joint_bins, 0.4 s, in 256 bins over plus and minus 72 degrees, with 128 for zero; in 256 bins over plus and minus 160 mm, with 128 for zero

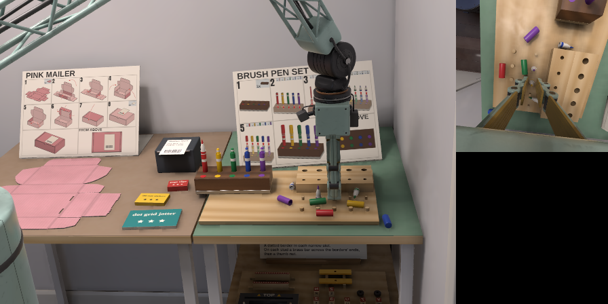R joints 46 64 82 0 35 -135, 660 -650 824, 0 0 -100, 100 -1 0, 24. Torso joints 252. Base. Camera -761 -641 1519, 91 16 -38, 14 -99 -9

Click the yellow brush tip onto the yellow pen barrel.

128 129 128 128 128 128 35 128 128 128 128
